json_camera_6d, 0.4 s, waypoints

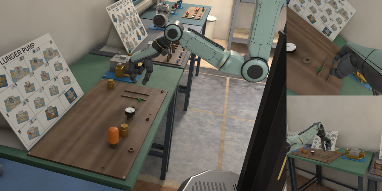R -16 -65 1292, -5 87 48, -97 -17 20, 9, tips 20 36 148, 21 77 150, 8 52 89, -13 48 80. Base. Camera 1458, 6 -88 -48
{"arm": {"position": [-0.016, -0.065, 1.292], "rotation": [-0.254, 0.457, -0.852, -0.966, -0.170, 0.197], "gripper": 0.009, "thumb": [0.020, 0.036, 0.148], "index": [0.021, 0.077, 0.150], "middle": [0.008, 0.052, 0.089], "ring": [-0.013, 0.048, 0.080]}, "base": [0.000, 0.000, 0.000]}

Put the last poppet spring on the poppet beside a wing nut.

{"arm": {"position": [-0.013, -0.016, 1.281], "rotation": [-0.275, 0.450, -0.850, -0.960, -0.180, 0.215], "gripper": 0.010, "thumb": [0.019, 0.036, 0.148], "index": [0.020, 0.076, 0.150], "middle": [0.007, 0.052, 0.089], "ring": [-0.013, 0.049, 0.079]}, "base": [0.000, 0.000, 0.000]}
